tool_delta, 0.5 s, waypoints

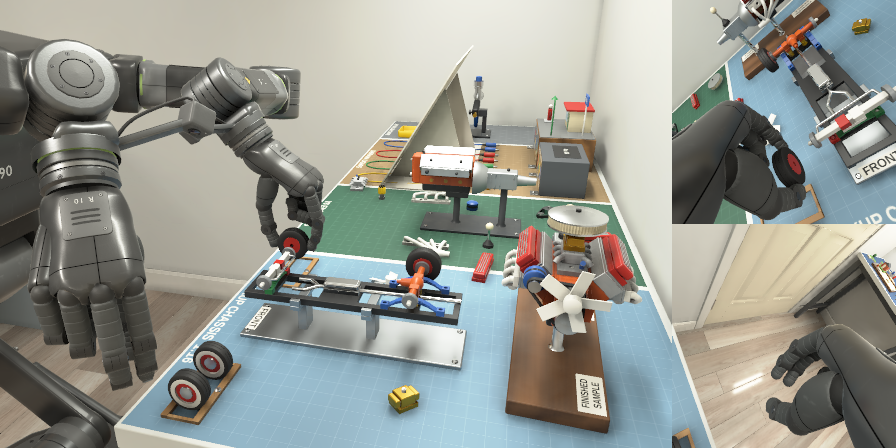R -171 270 385, 0 100 0, 37 0 -93, 19, tips 15 30 124, 24 64 125, 6 64 125, -10 40 66, -22 40 59. L -65 315 719, 0 100 0, -96 0 28, 24, tips 15 -19 124, 15 -73 125, 6 -44 67, -10 -40 59, -21 -40 54. Base. Camera 1181, -1 38 93, 100 2 0

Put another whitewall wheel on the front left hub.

R500500500500499501501t500500500i500500500m500500500r500500500l500500500 L512492497500500501485t501488498i501512498m500499497r500499497l500498497 B500500500
